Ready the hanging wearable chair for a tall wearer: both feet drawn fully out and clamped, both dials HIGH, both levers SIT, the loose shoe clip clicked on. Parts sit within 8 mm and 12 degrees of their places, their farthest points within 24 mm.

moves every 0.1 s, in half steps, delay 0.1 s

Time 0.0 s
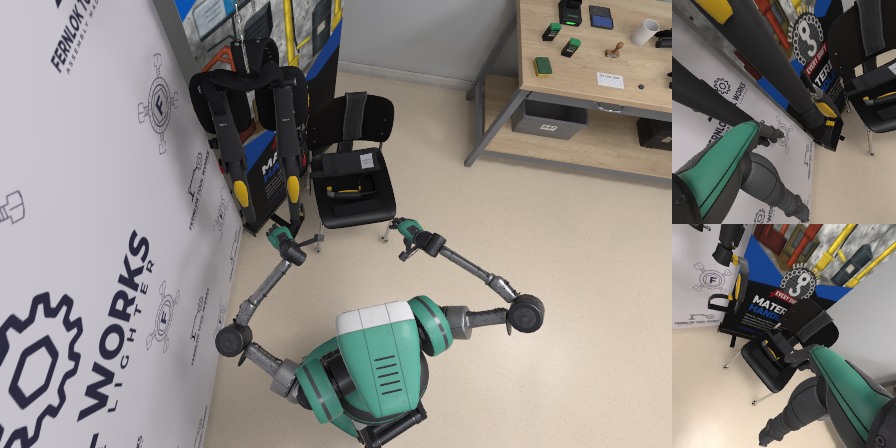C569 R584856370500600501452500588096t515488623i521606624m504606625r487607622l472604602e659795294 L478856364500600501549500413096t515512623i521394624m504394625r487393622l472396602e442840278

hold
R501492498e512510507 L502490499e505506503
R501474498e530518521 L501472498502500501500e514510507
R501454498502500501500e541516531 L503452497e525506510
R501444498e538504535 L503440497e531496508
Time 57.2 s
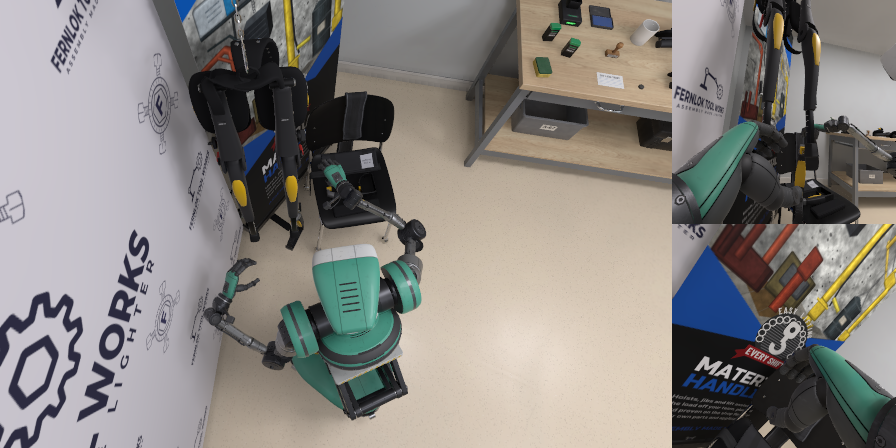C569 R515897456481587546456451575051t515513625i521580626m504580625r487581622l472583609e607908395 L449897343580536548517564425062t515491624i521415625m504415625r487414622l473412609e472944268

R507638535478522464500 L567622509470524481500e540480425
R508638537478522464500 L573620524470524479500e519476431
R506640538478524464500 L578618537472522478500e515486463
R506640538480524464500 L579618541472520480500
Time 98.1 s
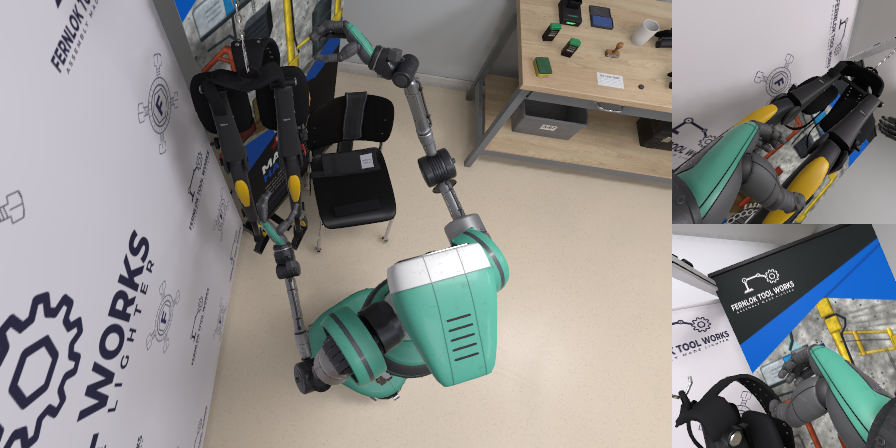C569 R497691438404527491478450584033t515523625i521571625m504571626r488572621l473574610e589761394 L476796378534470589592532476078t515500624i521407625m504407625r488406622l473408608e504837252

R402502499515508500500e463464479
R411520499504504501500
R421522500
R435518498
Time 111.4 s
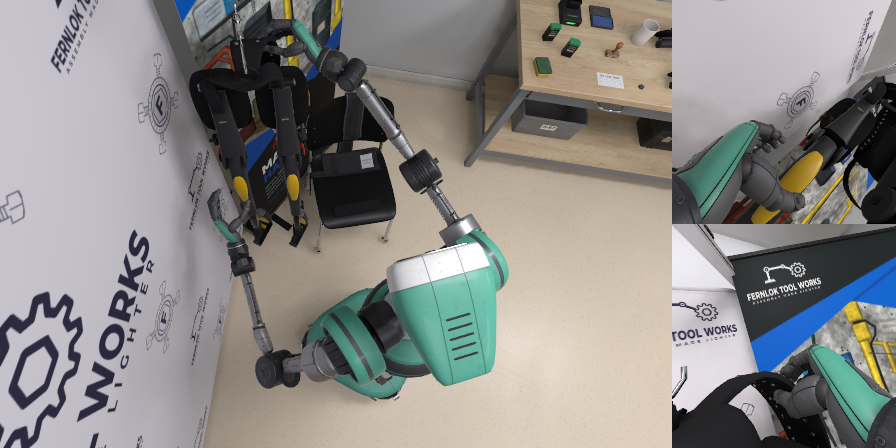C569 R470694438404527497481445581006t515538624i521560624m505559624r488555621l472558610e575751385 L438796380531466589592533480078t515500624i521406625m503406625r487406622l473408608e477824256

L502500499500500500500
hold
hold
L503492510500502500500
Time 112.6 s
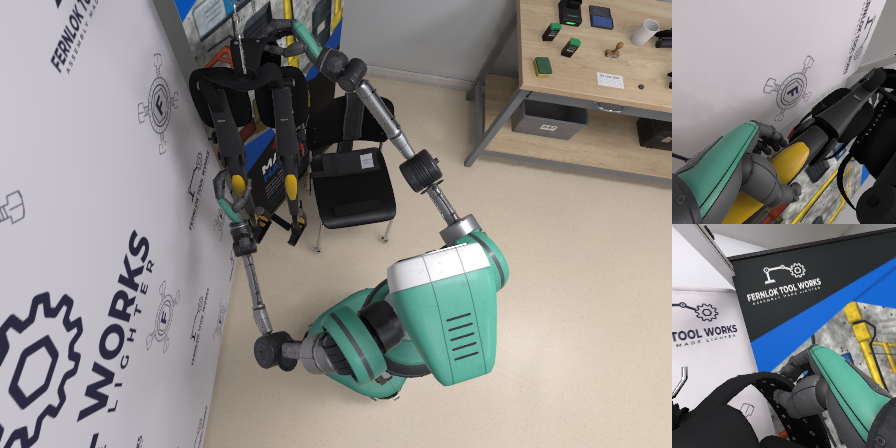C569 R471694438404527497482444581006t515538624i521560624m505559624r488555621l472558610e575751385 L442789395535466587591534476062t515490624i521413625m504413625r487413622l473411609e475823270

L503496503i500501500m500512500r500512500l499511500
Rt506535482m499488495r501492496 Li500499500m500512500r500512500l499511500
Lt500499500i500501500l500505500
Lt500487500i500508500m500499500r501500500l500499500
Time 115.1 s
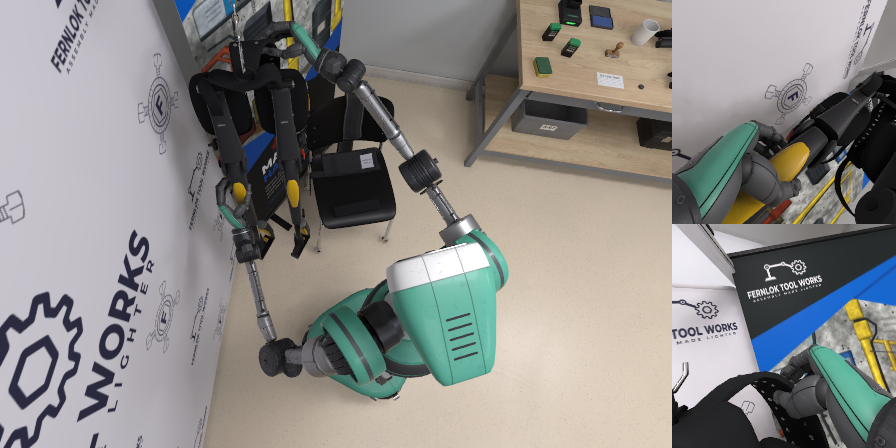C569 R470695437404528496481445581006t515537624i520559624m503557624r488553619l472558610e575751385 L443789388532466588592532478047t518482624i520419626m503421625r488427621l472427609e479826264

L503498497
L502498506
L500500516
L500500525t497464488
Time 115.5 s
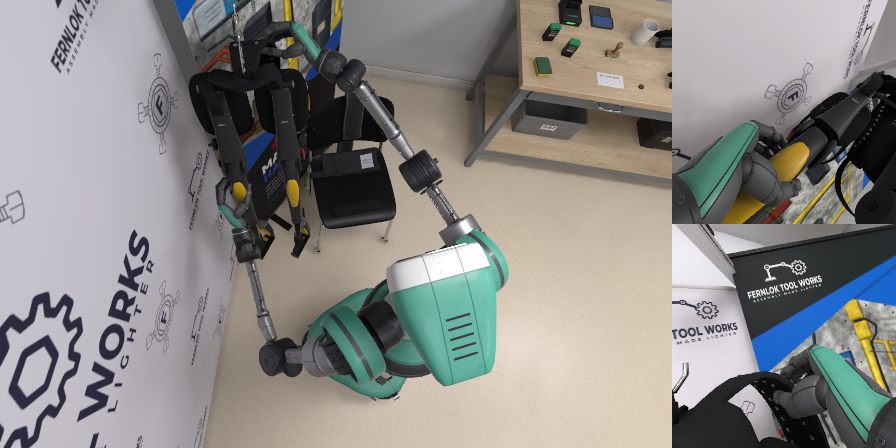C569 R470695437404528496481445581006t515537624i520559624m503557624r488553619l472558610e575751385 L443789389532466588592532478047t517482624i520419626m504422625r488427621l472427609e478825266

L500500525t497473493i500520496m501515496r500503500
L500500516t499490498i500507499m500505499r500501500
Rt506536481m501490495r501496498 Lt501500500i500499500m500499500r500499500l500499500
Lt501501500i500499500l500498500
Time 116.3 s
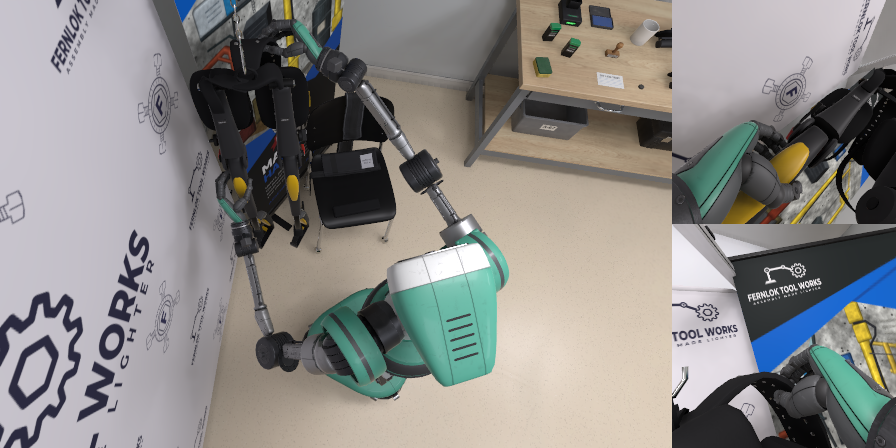C569 R470694437404527497481444581006t514537624i520560624m503558625r488555620l472558610e575751385 L443789393535466587591533477054t518486624i521416625m504418625r487423621l472423609e476823269

Lt498511500i500490500r500487500
Lt499506500i500496500m500496500l501492499
Lt499501500i500502500
Li500504500l500499500
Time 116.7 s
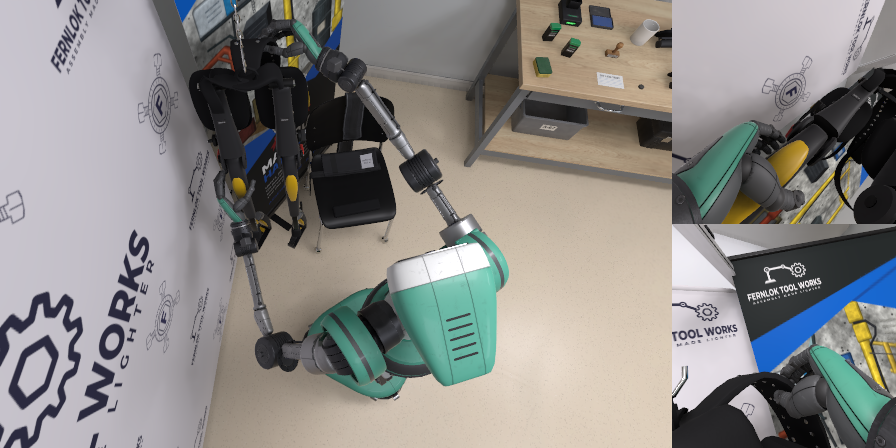C569 R470694437404527496481444581006t514537624i520560624m503558625r488555620l472558610e575751385 L442789394535466587591534477075t516497624i521406625m504410625r487410621l472408608e476823269

hold
hold
L495506483t500503500i500498500m500497500r500497500l500498499
L487512464
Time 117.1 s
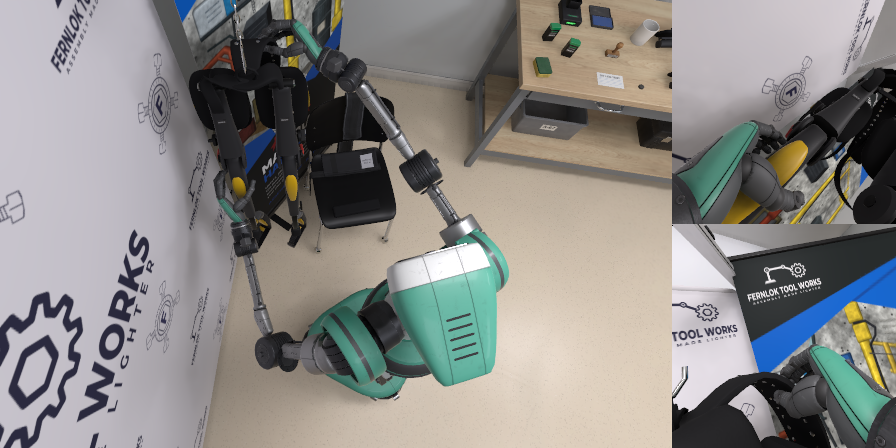C569 R470694437404527496481444581006t514537624i520560624m503558625r488555620l472558610e575751385 L442789394535466587591534477073t515497624i521409625m504409625r487409621l472407608e476823268

Rm502489494r500496498 L478520446t500502500
L476520434
R501498498 L489518426
R501500498 L507510424
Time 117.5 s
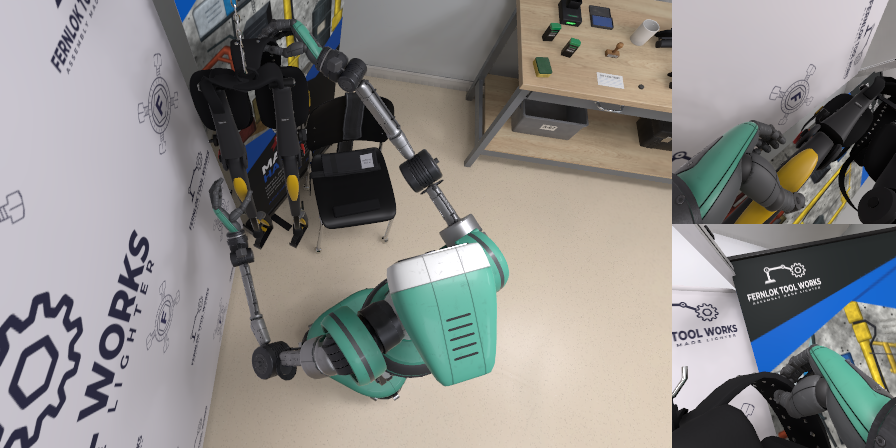C569 R470694437404527496481444581006t515538624i520560624m505559624r488555620l472558610e575751385 L438793383535466588591534477078t515500624i521407625m504407625r487406621l473408608e474821256

R501504498 L529502422
R501504498t505534482i500485494m500487493 L543494420
R502506499 L543492429
R500506500 L535492443
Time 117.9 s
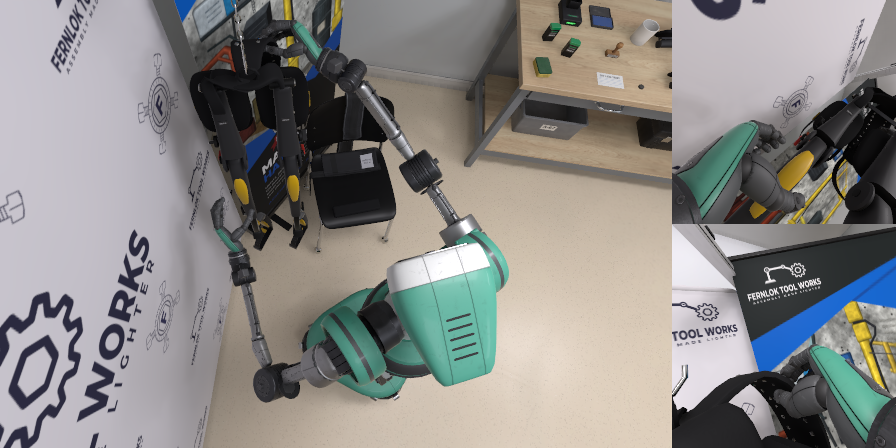C569 R471695437404527496481444581006t515538624i521560625m504559624r488555620l472558610e576752385 L444793367535467588591534477078t515500624i521407625m504407625r487406621l473408608e479820241

R500504500 L521496468
R498504501t503527488i499489496m500491496r500497499
Rt501509497i500496499m500497499r500499500 L502498499
Rt500499500i500501500m500501500r500501500
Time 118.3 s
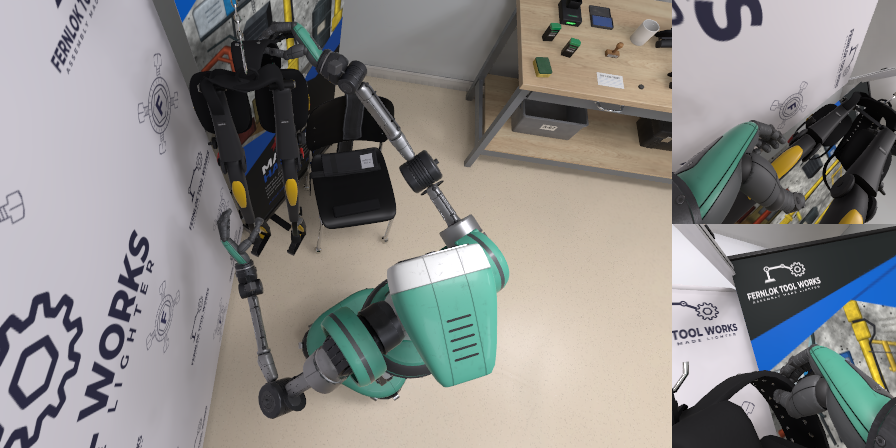C569 R471695437404527497482444581007t515538624i521561625m504559624r488555620l472558610e576753385 L448793361535466587591534477078t515500624i521407625m504407625r487406621l473408608e481820237

Rt500499500r500501500l500502500
R499500498t500498500i500501500m500501500r500502500l500503500
Rt500498500i500502500m500502500r500503500l500503500
Rt500493500i500506500m500506500r500506500l500507500
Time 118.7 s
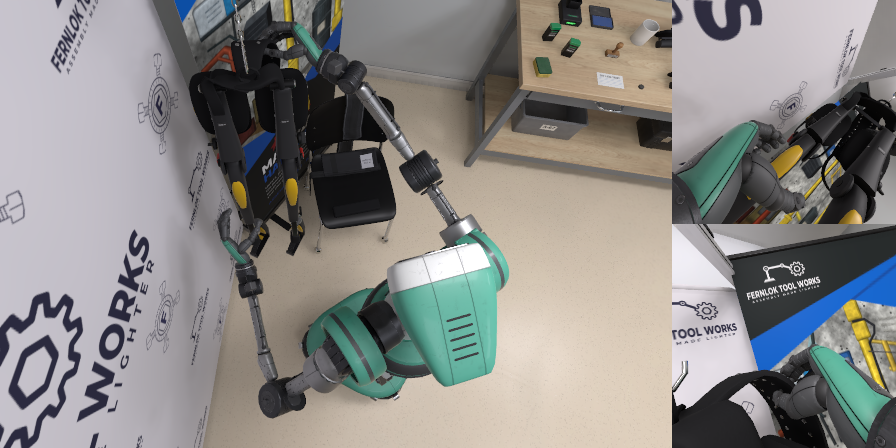C569 R471696437404527497482445581012t515535624i521563625m504561625r488557620l472561610e576753385 L448793361535466587591534477078t515500624i521407625m504407625r487406621l473408608e481820237

Rt500487500i500512500m500512500r500511501l500509500
Ri500509500m500509500r500511501l501509500
Ri500503500m500504500r500508501l500507499
Ri500498500
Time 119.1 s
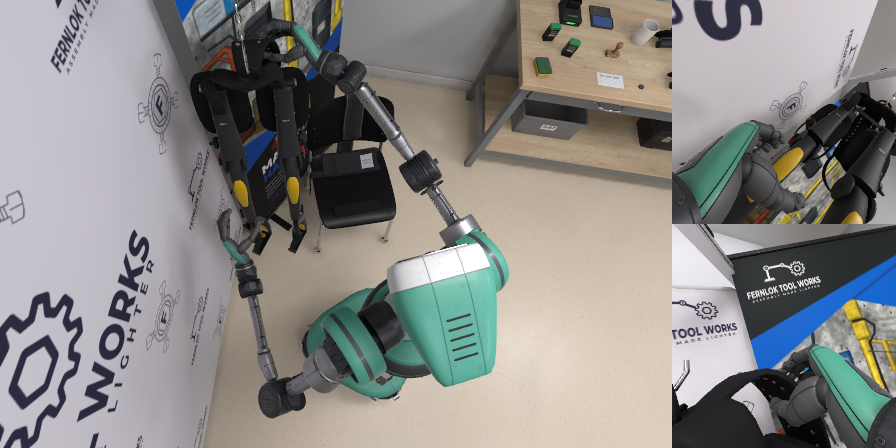C569 R470696437404527497481445581034t515523624i521573625m504572625r488569621l473571610e576753385 L448793362535466587591534477078t515500624i521407625m504407625r487406621l473408608e481820237

Rl500502500
Rr500501500
hold
hold
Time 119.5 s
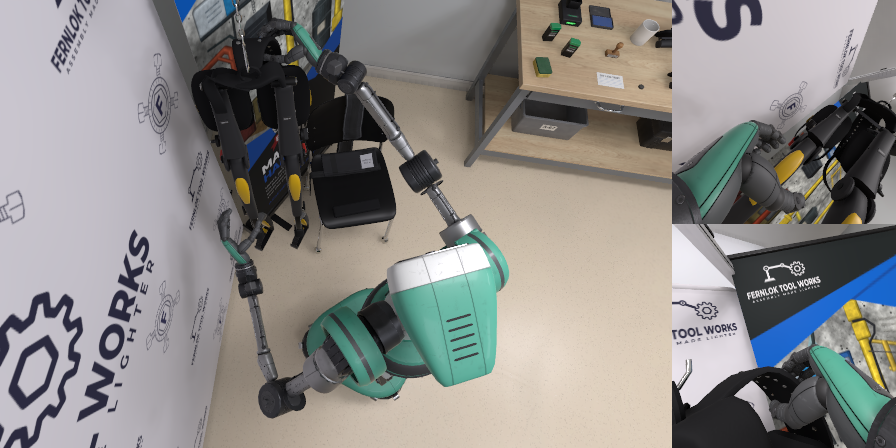C569 R470696437404527497481445581034t515522624i521571625m504571625r487571621l472574609e576753385 L448793361535466587591534477078t515500624i521407625m504407625r487406621l473408608e481820237

hold
hold
R510498499
R521494501
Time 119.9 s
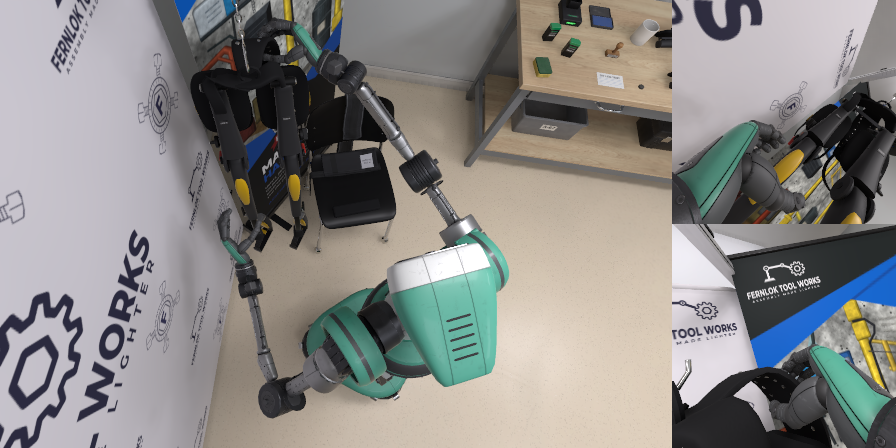C569 R470696437404527497481445581034t515522624i521571625m504571625r487572621l473574609e576753386 L448793361535466587591534477078t515500624i521407625m504407625r487406621l473408608e481820237

R538490503
R552484503
R569480503
R579478502
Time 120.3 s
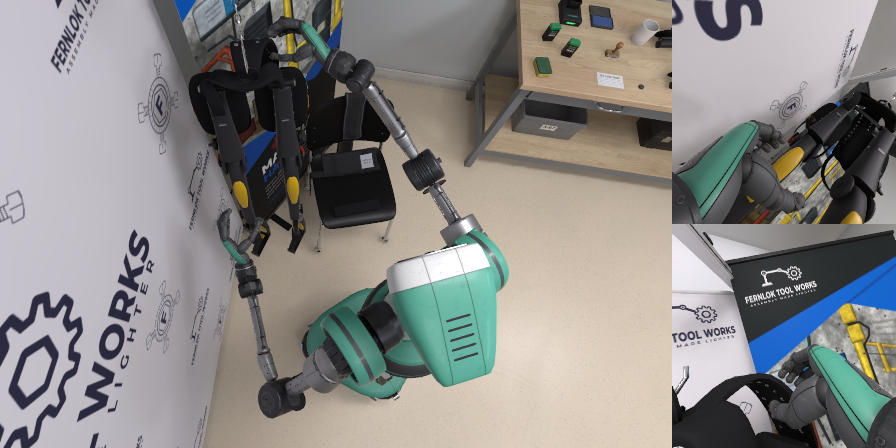C569 R478693438404527497482445581034t515522624i521571625m504571625r487572621l473574609e581756390 L448793361535466587591534477078t515500624i521407625m504407625r487406621l473408608e481820237

R591484501494496502500
R595498500485492500500
R593528499469486500500e562540525
R585556494455480501500 Le507504502
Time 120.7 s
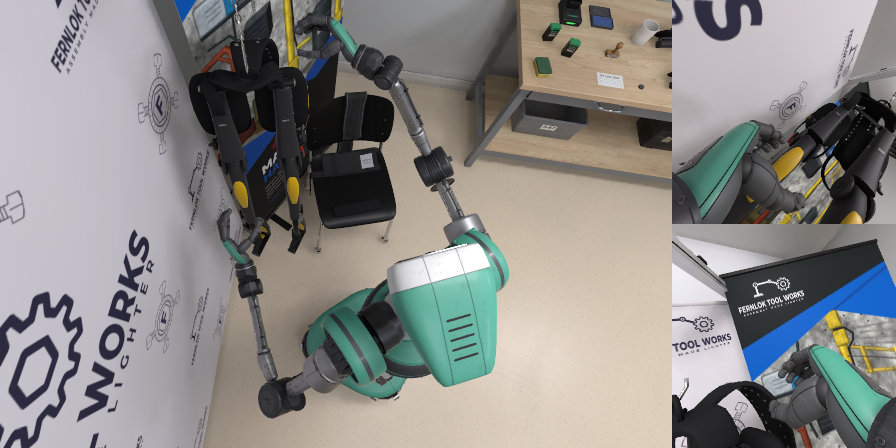C569 R496692438404526492480450584034t515522624i521571625m504571625r487572621l473574609e592762395 L448793361535466587591534477078t515500624i521407625m504407625r487406621l473408608e481820237

R577580492441474503500
R570592490435470503500
R554598484433468503500
R538600478433468503500
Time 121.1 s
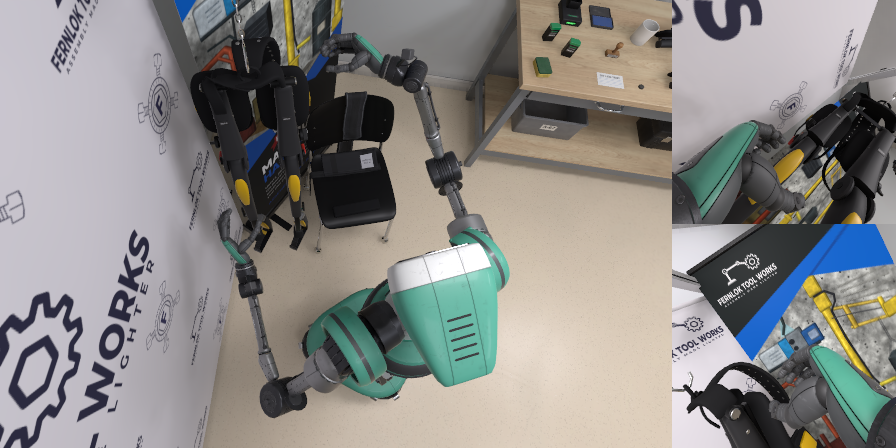C569 R511707435407516468465485592034t515522624i521571625m504571625r487572621l473574609e602777397 L448793362535466587591534477078t515500624i521407625m504407625r487406621l473408608e482820237

R520600472433468503500
R507600471432468501500
R500598469435468503500
R499590471441472503500
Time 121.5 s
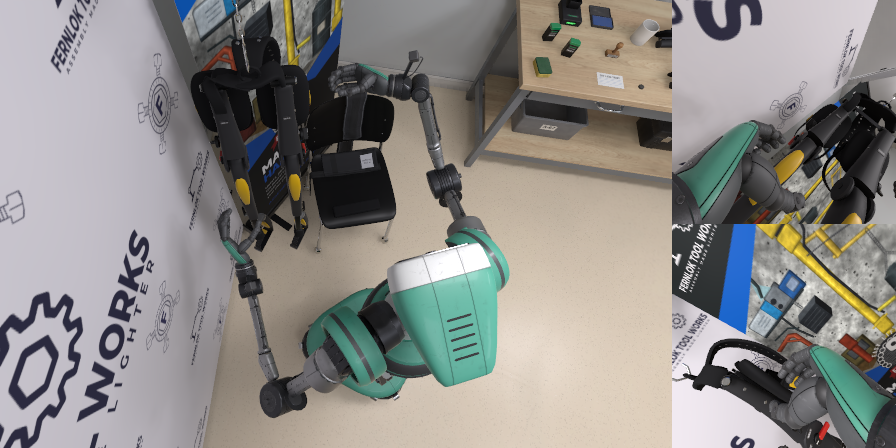C569 R516726429416495446447524581034t515522624i521571625m504571625r487572621l473574609e605793394 L448793361535466587591534477078t515500624i521407625m504407625r487406621l473408608e482820237

R500570477455478501500
R500546485469484502500
R500522492484492500500
R499508496
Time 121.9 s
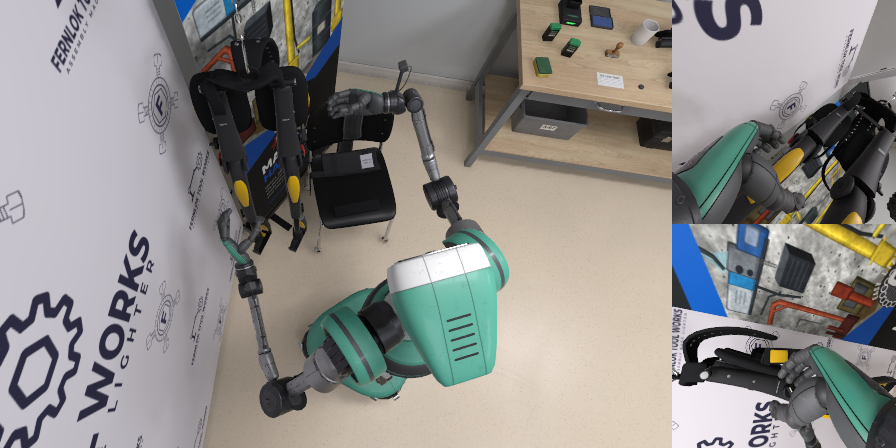C569 R516738424424477440436544563034t515522624i521571625m504571625r487572621l473574609e605801390 L448793362535466587591534477078t515500624i521407625m504407625r487406621l473408608e482820237

hold
R500500500
hold
hold
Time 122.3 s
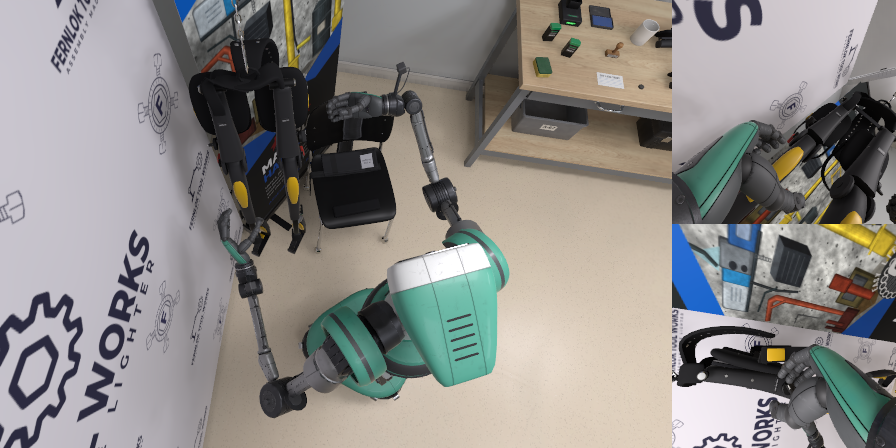C569 R516738424424476440437545563034t515522624i521571625m504571625r487572621l473574609e605801390 L448793361535466587591534477078t515500624i521407625m504407625r487406621l473408608e482820237

hold
hold
hold
hold
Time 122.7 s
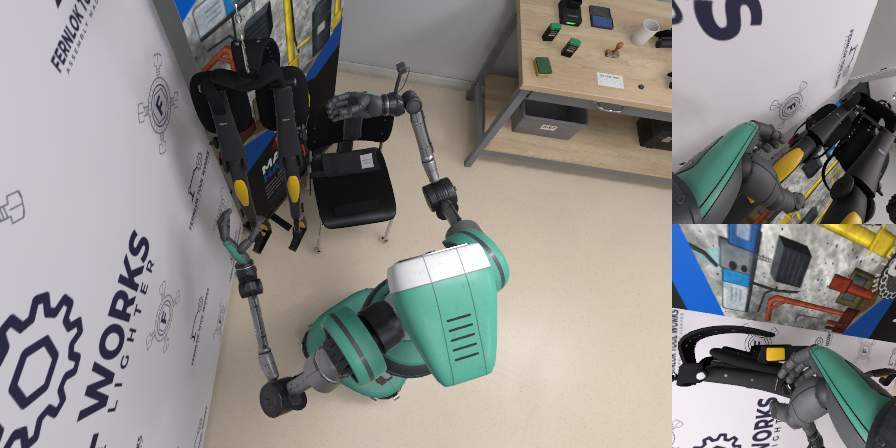C569 R516738424424476440437545563034t515522624i521571625m504571625r487572621l473574609e605801390 L448793361535466587591534477078t515500624i521407625m504407625r487406621l473408608e482820237

hold
hold
hold
hold
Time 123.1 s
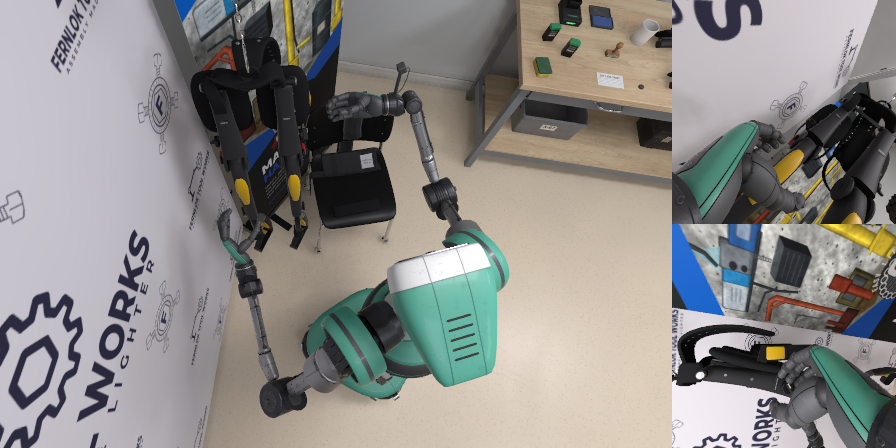C569 R516738424424476440437545563034t515522624i521571625m504571625r487572621l473574609e605801390 L448793361535466587591534477078t515500624i521407625m504407625r487406621l473408608e482820237

hold
hold
hold
hold
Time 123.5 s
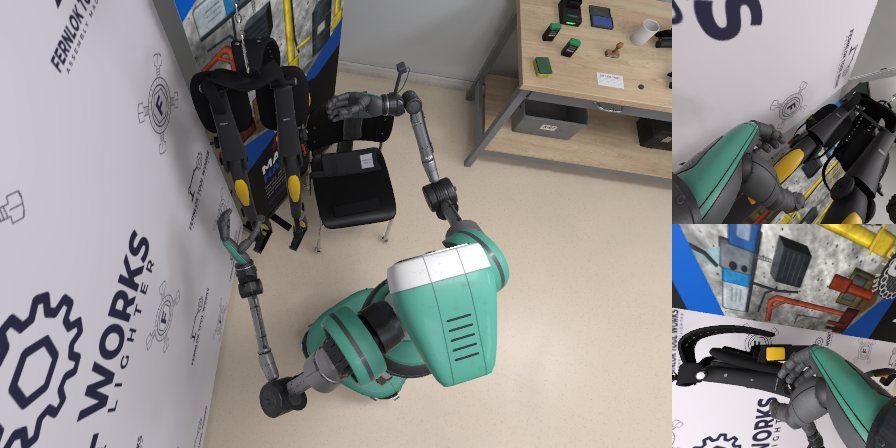C569 R516738424424476440437545563034t515522624i521571625m504571625r487572621l473574609e605801390 L448793361535466587591534477078t515500624i521407625m504407625r487406621l473408608e482820237

hold
hold
hold
hold
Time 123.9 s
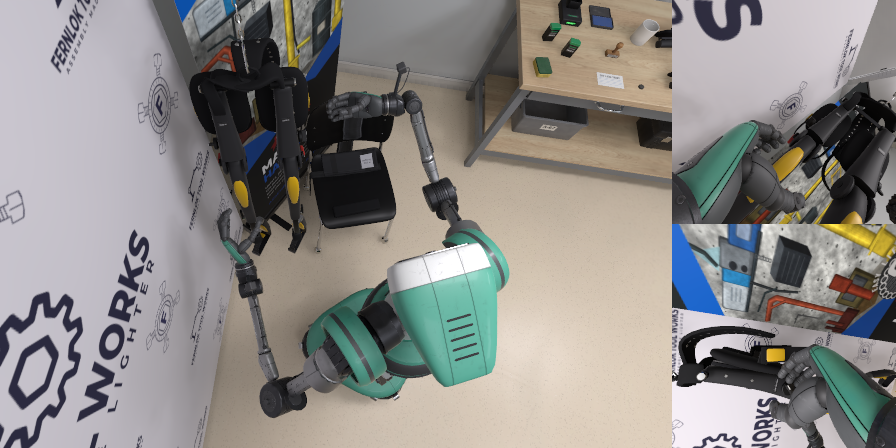C569 R516738424424476440437545563034t515522624i521571625m504571625r487572621l473574609e605801390 L448793361535466587591534477078t515500624i521407625m504407625r487406621l473408608e482820237

hold
hold
hold
hold
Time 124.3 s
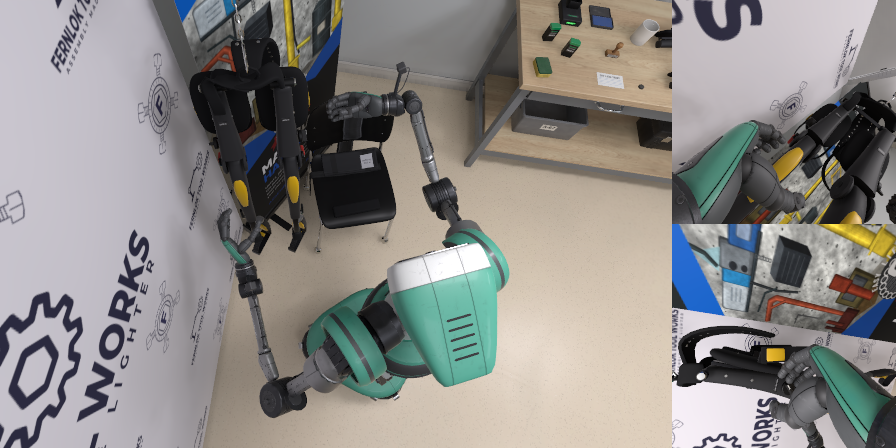C569 R516738424424476440437545563034t515522624i521571625m504571625r487572621l473574609e605801390 L448793361535466587591534477078t515500624i521407625m504407625r487406621l473408608e482820237

done
